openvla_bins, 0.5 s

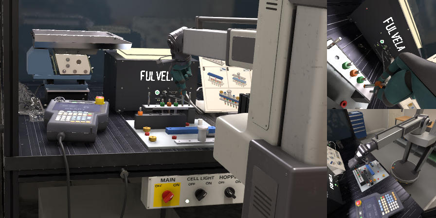R 68 -63 1925, 28 91 31, -27 -24 93, 0, tips 15 37 122, 16 63 122, 7 33 70, -8 29 64, -17 31 56. Base. Camera 509, 6 -97 -23

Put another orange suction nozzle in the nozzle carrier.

128 134 129 128 128 128 2 128 128 128 128 128 128 128 128 128 128 128 128 128 128 128 128 128 128
